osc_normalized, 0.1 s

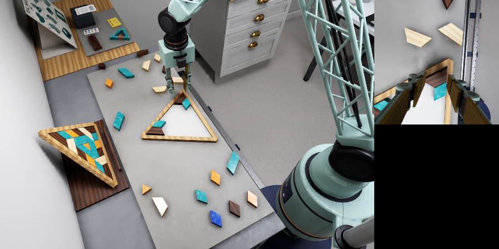R 689 -213 97, 0 0 -100, -78 -63 0, 50. Base. Camera 402 526 926, 19 -55 -81, -95 -31 -1

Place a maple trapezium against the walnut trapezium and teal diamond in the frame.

[0.111, -0.075, 0.014, 0.005, -0.001, -0.046, 0.43, 0.000, 0.000, 0.000]
